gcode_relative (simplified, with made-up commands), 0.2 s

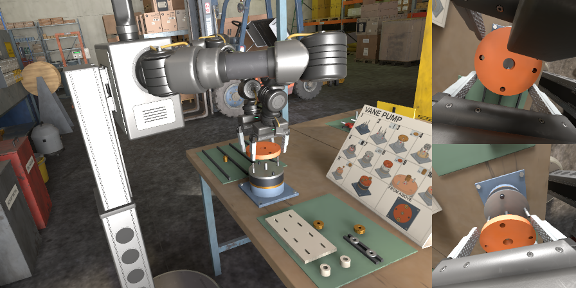R 403 -226 153, 3 20 -98, -99 13 0, 110. L 413 -146 154, -2 -19 -98, -100 10 0, 110. Base. Camera -148 -1005 575, 39 85 -37, 89 -45 -11

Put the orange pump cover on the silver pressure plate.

T1 G91 G1 X-6.2 Y-18.0 Z-2.7 A0.0 B0.0 C0.0 S109.4
T2 G91 G1 X-7.3 Y-18.6 Z-2.4
